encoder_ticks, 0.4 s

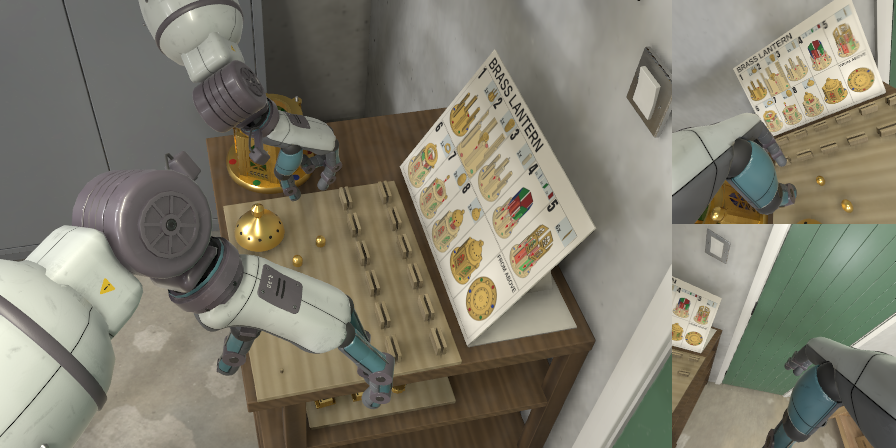R joints 79 97 -54 132 67 -81 64, 492 -489 429, 0 -1 -100, 90 -44 0, 119, tips 21 -14 152, 30 130 154, 6 130 155. L joints 100 31 -113 110 39 -73 105, 659 24 126, 0 -1 -100, -99 -16 0, 18, tips 22 -31 153, 23 -84 154, 9 -54 93. Torso joints 543. Base. Camera 382 -878 1109, 22 62 -75, 95 -32 2
2947,3147,1437,3553,2814,1124,2773,119,21,-14,152,30,130,154,6,130,155,3185,2397,759,3305,2495,1218,3247,18,22,-31,153,23,-84,154,9,-54,93,543,0,0,2048

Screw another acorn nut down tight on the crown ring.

2948,3148,1437,3554,2815,1126,2773,119,21,-14,152,30,130,154,6,130,155,3111,2270,835,3176,2614,943,3559,17,22,-31,153,22,-85,154,8,-54,93,543,0,0,2048
